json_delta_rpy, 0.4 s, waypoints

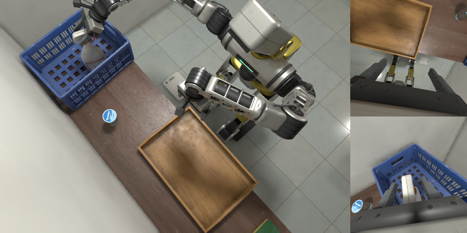R 539 -547 263, 72 -27 -64, -35 -94 0, 64. L 404 -7 299, 0 0 -100, 0 -100 0, 110. Camera 662 182 1160, -20 -22 -95, -75 66 1

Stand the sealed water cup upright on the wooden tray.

{"right": {"position": {"x": -87.8, "y": 32.5, "z": 125.0}}, "left": {"position": {"x": -0.1, "y": 0.2, "z": 0.2}}}
